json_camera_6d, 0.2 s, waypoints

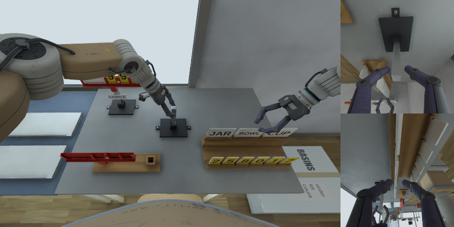R 349 44 555, -50 58 65, 2 76 -66, 19, tips 0 -18 146, 0 18 146. L 14 -16 624, 50 53 69, 0 -79 61, 32, tips 0 25 146, 0 -24 146. Base. Head 0 53. Camera 644, 0 -60 -80
{"right": {"position": [0.349, 0.044, 0.555], "rotation": [0.868, 0.313, 0.386, 0.019, 0.755, -0.655], "gripper": 0.019, "thumb": [0.000, -0.018, 0.146], "index": [0.000, 0.018, 0.146]}, "left": {"position": [0.014, -0.016, 0.624], "rotation": [-0.867, 0.308, 0.392, -0.004, -0.790, 0.613], "gripper": 0.032, "thumb": [0.000, 0.025, 0.146], "index": [0.000, -0.024, 0.146]}, "base": [0.000, 0.000, 0.000], "head": [-0.001, 0.926]}

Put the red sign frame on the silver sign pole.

{"right": {"position": [0.349, 0.044, 0.555], "rotation": [0.868, 0.313, 0.386, 0.019, 0.755, -0.655], "gripper": 0.020, "thumb": [0.000, -0.018, 0.146], "index": [0.000, 0.018, 0.146]}, "left": {"position": [0.004, -0.031, 0.604], "rotation": [-0.867, 0.308, 0.392, -0.003, -0.790, 0.613], "gripper": 0.032, "thumb": [0.000, 0.025, 0.146], "index": [0.000, -0.024, 0.146]}, "base": [0.000, 0.000, 0.000], "head": [-0.001, 0.926]}
